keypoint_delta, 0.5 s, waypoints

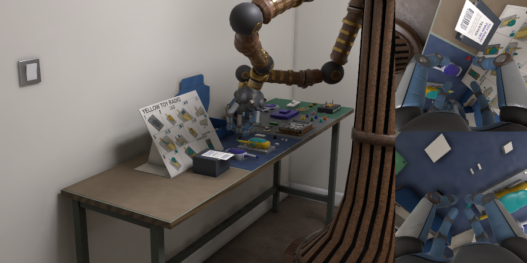R 211 731 2457, 0 100 0, -37 0 -93, 30, tips 0 -24 179, 25 0 179, 0 25 179, -25 0 179. L 164 615 2157, -34 94 9, -72 -20 -67, 80, tips 0 50 179, 50 0 179, 0 -50 179, -50 0 179. Base. Camera 783, 0 28 96, 100 1 0

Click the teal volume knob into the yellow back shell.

R489510494483500499518500501t500500500i500500500m500500500r500500500 L500500500503501503497499497t500499500i500500500m500500500r500500500
